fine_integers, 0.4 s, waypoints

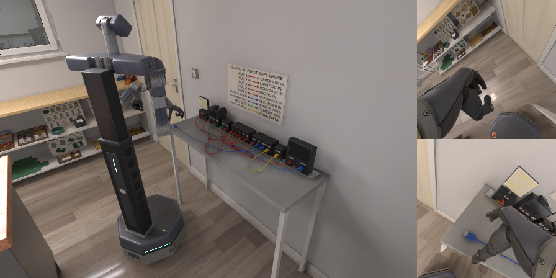R 410 -94 82, 3 7 -100, 88 -47 0, 96, tips 15 -12 123, 23 105 124, 6 101 126, -10 40 66, -21 40 59. L 386 205 109, -4 -22 -97, -47 -86 21, 6, tips 17 -32 106, 18 -63 108, 6 -44 74, -10 -40 66, -21 -39 59. Base. Camera -1002 -1028 835, 79 37 -49, 40 -92 -5
41045,-9357,8227,-26556,-15960,-1012,9600,1539,-1173,12316,2271,10526,12443,591,10055,12638,-986,4032,6585,-2112,3954,5904,38553,20538,10915,28310,-7061,228,644,1733,-3162,10592,1799,-6260,10785,636,-4351,7418,-998,-4023,6602,-2098,-3858,5939,0,0,0

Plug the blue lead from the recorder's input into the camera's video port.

41043,-9346,7683,-26556,-15959,-1015,9196,1485,-397,12407,2362,9762,12534,639,9787,12540,-989,4037,6568,-2165,3953,5843,38559,20546,10909,28311,-7061,227,652,1740,-3143,10595,1806,-6168,10832,634,-4361,7439,-1001,-4021,6616,-2049,-3862,5876,17,-9,1
